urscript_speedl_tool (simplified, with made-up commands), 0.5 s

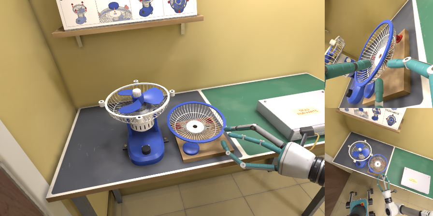R 167 396 401, -67 16 72, 15 99 -9, 32, tips 0 -23 199, 20 11 199, -19 11 199. Base. Camera 454, -4 57 82, 100 8 0

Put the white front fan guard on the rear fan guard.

speedl(in_tool([0.030, -0.002, 0.010, -0.45, -0.29, -0.15]), a=5)
rq_move(209)
set_thumb([0.000, 0.000, 0.000])
set_index([0.000, 0.000, 0.000])
set_middle([0.000, 0.000, 0.000])
set_base([0.000, 0.000, 0.000])
